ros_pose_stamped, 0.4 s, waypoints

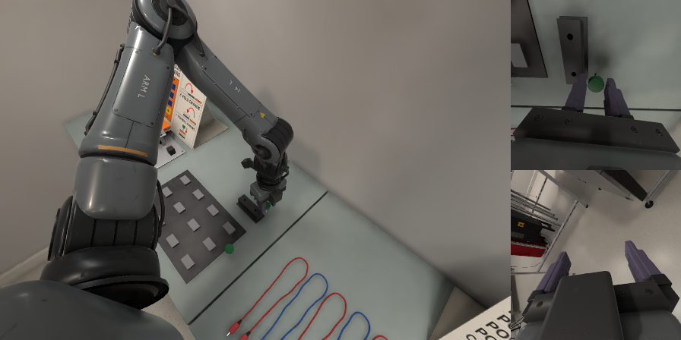R -416 -257 949, -78 -20 -59, 15 86 -49, 94. L 333 403 827, -1 0 -100, 96 27 -1, 31. Base. Head 72 52. Camera 184 72 1462, 20 59 -78, 95 -32 0
right_pose: {position: {x: -0.4164, y: -0.2568, z: 0.9493}, orientation: {x: -0.177, y: -0.874, z: 0.197, w: 0.408}}
right_gripper: {position: 0.0940}
left_pose: {position: {x: 0.3329, y: 0.4032, z: 0.8275}, orientation: {x: -0.605, y: -0.796, z: 0.001, w: 0.003}}
left_gripper: {position: 0.0313}
base: {forward: 0.0000, left: 0.0000, turn_left: 0.000}
head: {pan: 1.248, tilt: 0.902}

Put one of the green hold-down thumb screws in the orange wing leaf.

left_pose: {position: {x: 0.3328, y: 0.4032, z: 0.8325}, orientation: {x: -0.605, y: -0.796, z: 0.002, w: 0.003}}
left_gripper: {position: 0.0129}
base: {forward: -0.0001, left: 0.0000, turn_left: 0.000}
